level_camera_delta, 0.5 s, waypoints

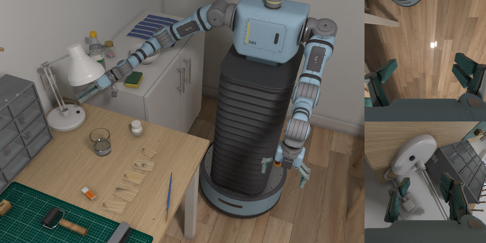R -445 1000 1228, -82 38 -43, 15 -58 -80, 71. L 351 975 763, 0 100 0, 92 0 -39, 120. Camera 1846, 0 68 73, 100 0 0

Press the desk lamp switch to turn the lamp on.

R491518489466528474439 L500500500
